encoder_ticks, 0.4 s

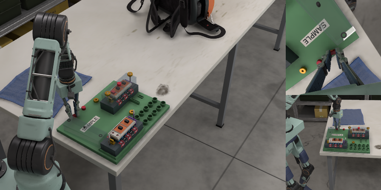R joints -45 40 13 107 -16 34 -20, 301 393 902, 1 0 -100, -100 2 -1, 16. Torso joints 423. Base. Camera -101 -791 2066, 40 64 -66, 84 -54 0
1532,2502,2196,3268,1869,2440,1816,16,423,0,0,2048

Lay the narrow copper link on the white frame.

1535,2493,2199,3269,1872,2447,1814,11,423,0,0,2048
